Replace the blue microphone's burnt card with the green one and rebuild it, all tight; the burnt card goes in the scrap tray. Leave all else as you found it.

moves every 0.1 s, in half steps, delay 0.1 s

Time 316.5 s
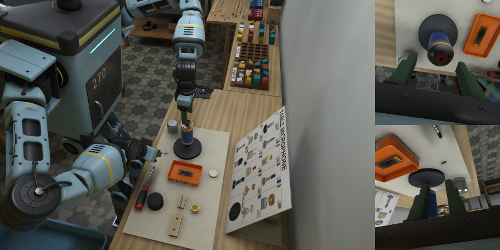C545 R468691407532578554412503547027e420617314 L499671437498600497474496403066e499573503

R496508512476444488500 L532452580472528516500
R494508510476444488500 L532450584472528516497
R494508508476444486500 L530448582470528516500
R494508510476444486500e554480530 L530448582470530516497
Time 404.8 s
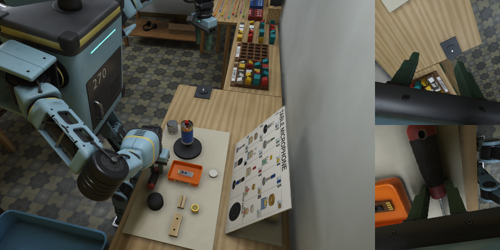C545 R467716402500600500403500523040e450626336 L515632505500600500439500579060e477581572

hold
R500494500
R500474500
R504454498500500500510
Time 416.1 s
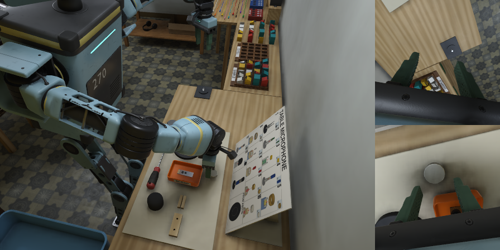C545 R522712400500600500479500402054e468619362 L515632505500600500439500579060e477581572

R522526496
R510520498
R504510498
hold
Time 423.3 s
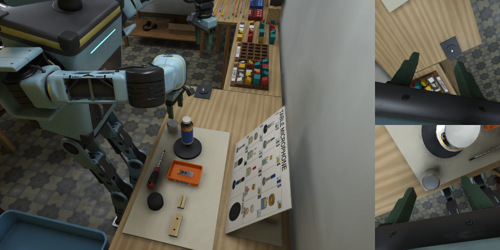C545 R484679452500600500456500410076e474593381 L515632505500600500439500579060e477581572

R468578544502516500500e502550552
R468574542502516500500
R476560534500512500500
R484542524500508498500e496542524
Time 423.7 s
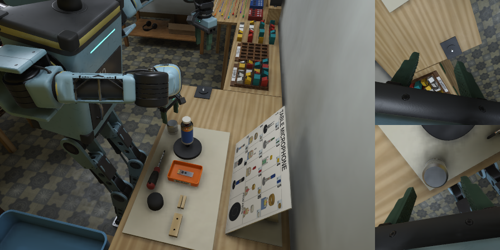C545 R477697462499600500444499417076e475606395 L515632505500600500439500579060e477581572

R492522514e498528508
R496506504502502500500
hold
R500500500500500500500
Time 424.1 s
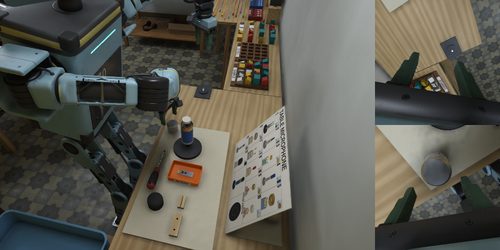C545 R476700464500600500442500418076e475610396 L515632505500600500439500579060e477581572

R500502498
R508514490
R518530482500498500500
R516544484
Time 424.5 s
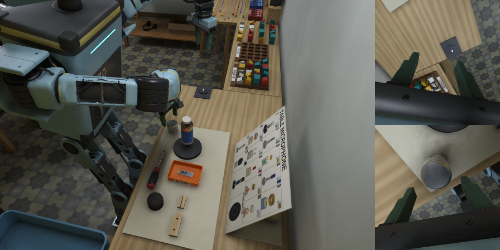C545 R477702463500600500443500418076e474610395 L515632505500600500439500579060e477581572

R510548490e490552492
R504540496e490550494
R502526498e494526500
Re498510504
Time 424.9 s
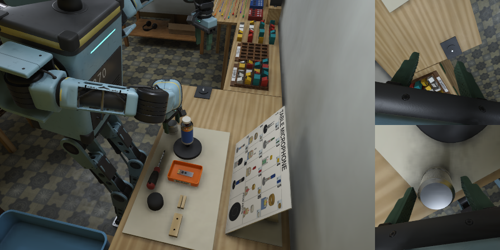C545 R479711461500600500443500418076e473619393 L515632505500600500439500579060e477581572

hold
R500500500
R500500500498500500494
hold
R500500500500500500494
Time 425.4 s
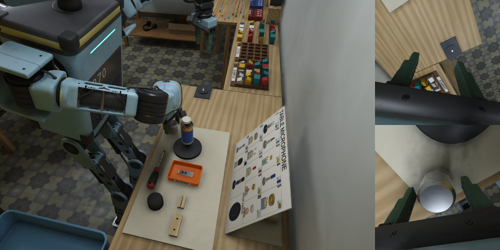C545 R479712461500600500443500418075e473620394 L515632505500600500439500579060e477581572

R500500500500500500494
hold
R500500500500500500494
hold
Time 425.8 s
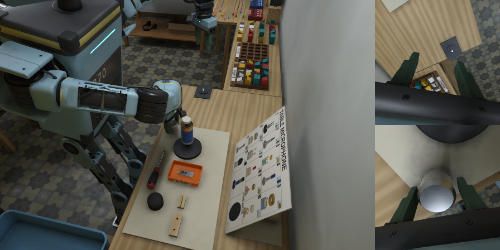C545 R479712461500600499443500418064e473620394 L515632505500600500439500579060e477581572

R500500500500500500494
hold
R500500500500500500494
hold
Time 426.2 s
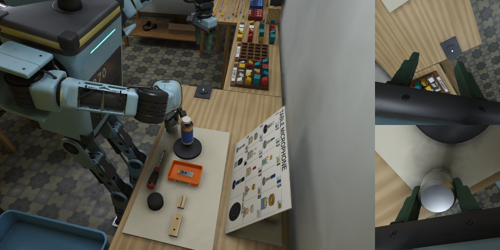C545 R479712461500600499443500418052e473620394 L515632505500600500439500579060e477581572

hold
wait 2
R504476494500492500500
R508448488500482500500
R514422482500474502500
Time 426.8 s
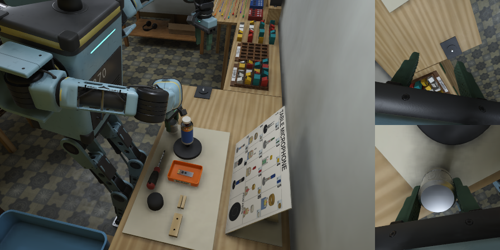C545 R480708460500600500447500415052e473619393 L515632505500600500439500579060e477581572

R514406478500468502500
R518396476500464502500
R518396474500460502500
R520398472500458502500
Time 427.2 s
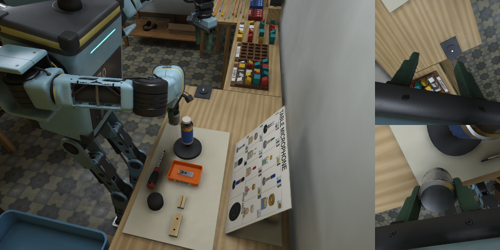C545 R483687455500600500470500405052e475605386 L515632505500600500439500579060e477581572

R520402470498456502500
R522412466498454502500
R526426462500450500500
R532454454500434502500
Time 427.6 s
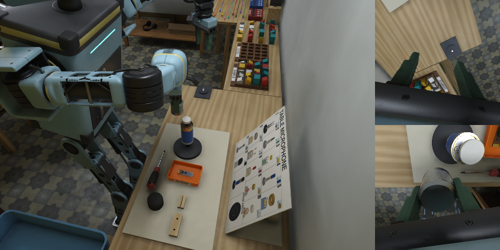C545 R488667448500600500505500400052e474592377 L515632505500600500439500579060e477581572

R536480446500418502500
R534494448500418502500
R530498456500430500500
R520500472500456500500
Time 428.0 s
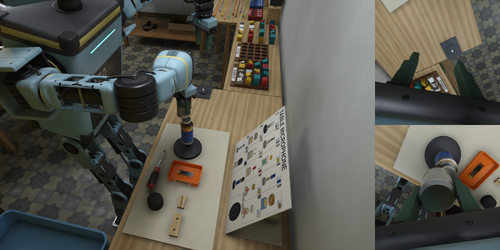C545 R496662436500600501563501422052e471591365 L516632505500600500439500579060e477581572

R508500488498482500500
hold
hold
R502514498
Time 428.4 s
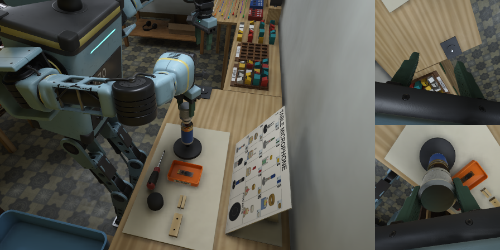C545 R497662434500600500569500428052e470591364 L515632505500600500439500579060e477581572

R504526494
R502530496
R500528500
R500526502
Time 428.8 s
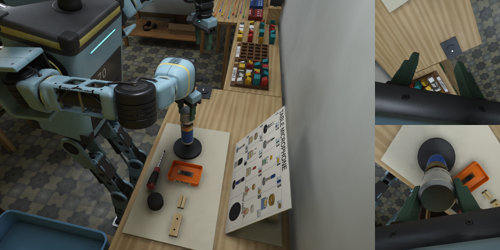C545 R497667434500600500569500428052e471593364 L516632505500600500439500579060e477581572

R500522500
R500516498
R500510498
R500510500
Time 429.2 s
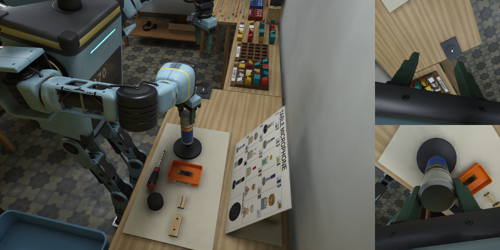C545 R497672434500600500569500428052e471597365 L515632505500600500439500579060e477581572

R500508500e502498502
R500510500e502498502
hold
hold
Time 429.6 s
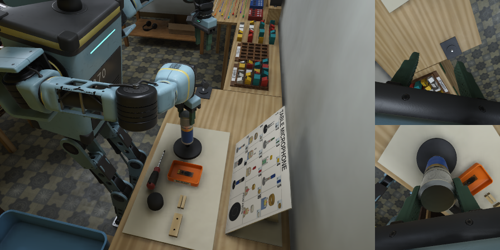C545 R497672434500600500569500428052e471596365 L515632505500600500439500579060e477582572

R502504502
R502502502
hold
R500502502
R500506502
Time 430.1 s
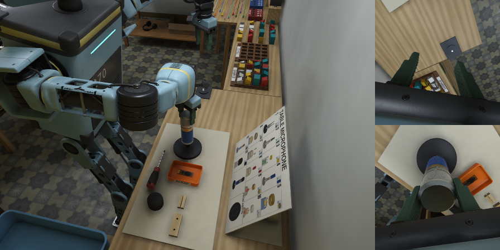C545 R497672434500600500569500428052e471596365 L515632505500600500439500579060e477582572

R500508502
hold
hold
R500502500502500498500
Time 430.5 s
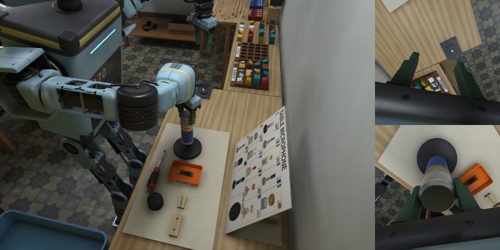C545 R497673434499600500569500427052e471596365 L515632505500600500439500579060e477581572

R500496502
hold
R500498500
R498498500
hold
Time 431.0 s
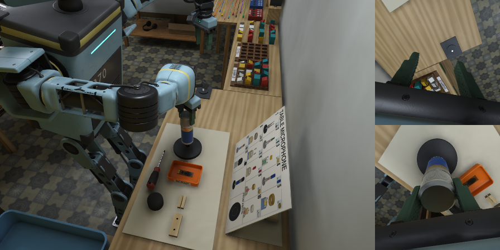C545 R497673434500600501569501428052e471596364 L516632505500600500439500579060e477581572

hold
R500500500
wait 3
R500500502
hold
R500502500
hold
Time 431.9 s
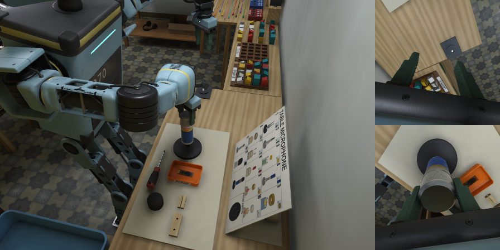C545 R497673434500600501569501428052e471596365 L515632505500600500439500579060e477582572

R500504500
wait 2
R500506500502546500500
R500506500502592500500
R500506500500608500500
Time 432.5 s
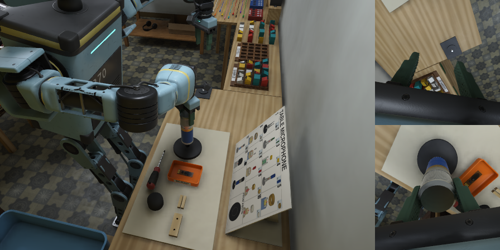C545 R497673434500600502541501409052e471597364 L515632505500600500439500579060e477582572

R500506500500610500500e500498504
R500506500500612500500
R500506500500612500500
R500506500500612498500
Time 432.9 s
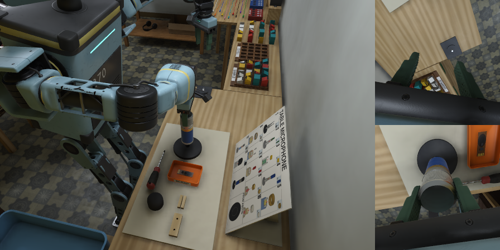C545 R497673434500600501470501405052e471596365 L515632505500600500439500579060e477581572

R500506500500612498500e502498502
R500506500502610500500
R500506500502610500500
R500506500500612500500e500496502
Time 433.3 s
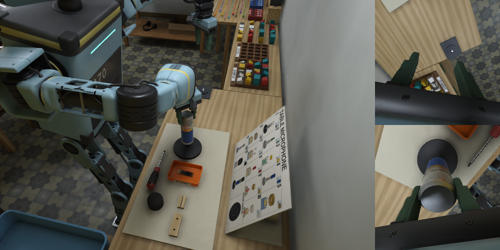C545 R497673434500600501405500468052e471596365 L515632505500600500439500579060e477582572

R500506500500612498500
R500506500500612498500
R500506500502612498500
R500506500502610498500e500498502
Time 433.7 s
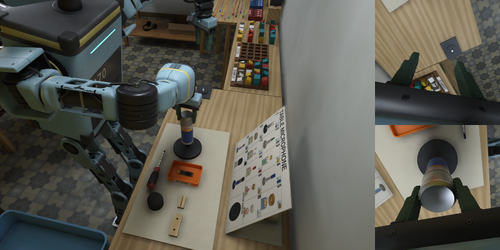C545 R497673434500600502413499550052e471595365 L515632505500600500439500579060e477581572

R500506500500610500500
R500506500500612500500
R500506500500612500500
R500506500500610500500e502496504
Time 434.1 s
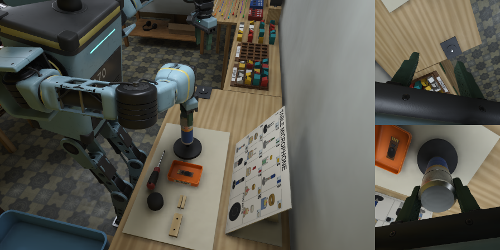C545 R497673434500600502468499595052e471595365 L515632505500600500439500579060e477581572

R500506500500610500500
R500506500500612500500
R500506500500612500500e500496502
R500506500500610500500
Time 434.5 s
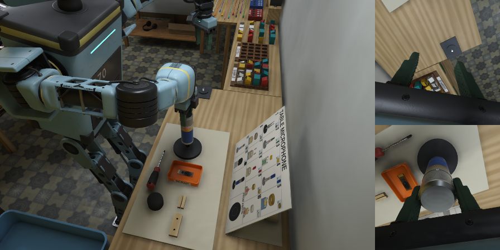C545 R497673434500600501549499587052e471594365 L515632505500600500439500579060e477581572

R500506500500610500500
R500506500502612498500
R500506500502604500510e500494502
R500506500500564500508
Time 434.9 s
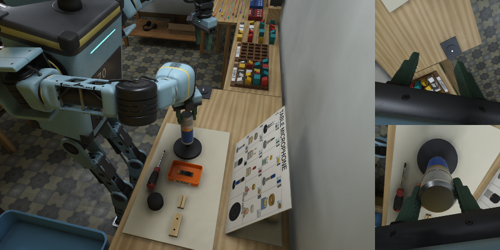C545 R497673434500600501597500523052e471593366 L515632505500600500439500579060e477581572

R500506500500524498500
hold
hold
hold
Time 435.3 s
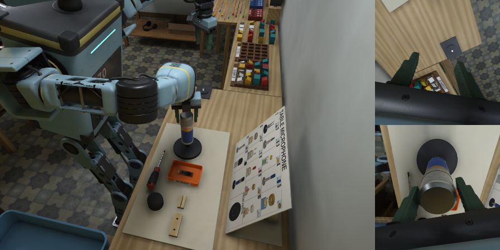C545 R497674434501600501600499503060e471592366 L515632505500600500439500579060e477581572

hold
R500502500500450502500
R500504500500400502500
R500504500500384500500
R500500500500384500500
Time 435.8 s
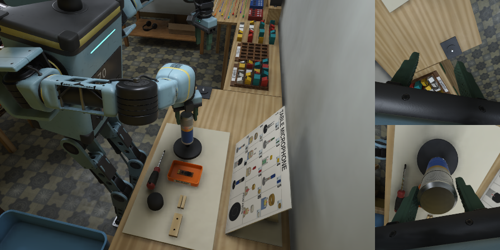C545 R497674434500600502587499549060e471594366 L515632505500600500439500579060e477581572

R500500500498384500500
R500500500500384500500
R500500502500382500500e500500500
R500500500500382500500
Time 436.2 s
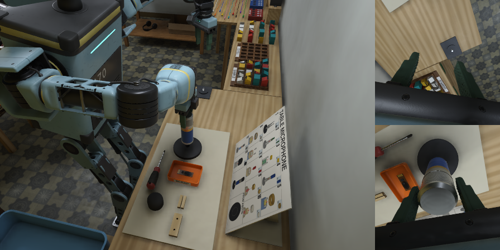C545 R497674434500600501517499599060e471595365 L515632505500600500439500579060e477581572

R500500500500382500500
R500502500500384500500
R500502500500384500500
R500500500500384500500
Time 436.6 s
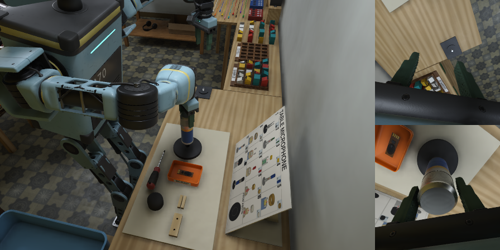C545 R497674434500600501434499575060e471596365 L515632505500600500439500579060e477581572

R500500500500382500500e500496500
R500500500500382500500
R500500500500384500500
R500500500498384500500
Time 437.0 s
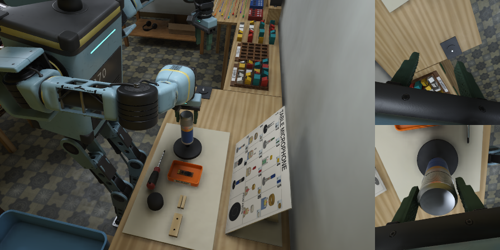C545 R497674434500600502400500495060e471596365 L515632505500600500439500579060e477581572

R500500500498384500500
R500500500500382500500
R500500500500382500500
R500500500500384500500
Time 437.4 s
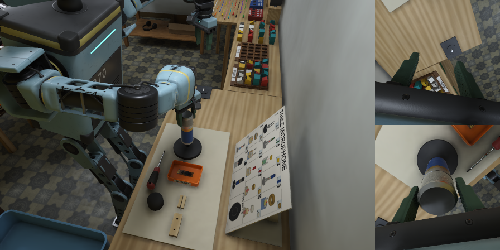C545 R497674434500600501432501426060e471597365 L515632505500600500439500579060e477581572

R500500500498384502500e500496502
R500502500498390500494
R500500500500432500500
R500500500500476500494
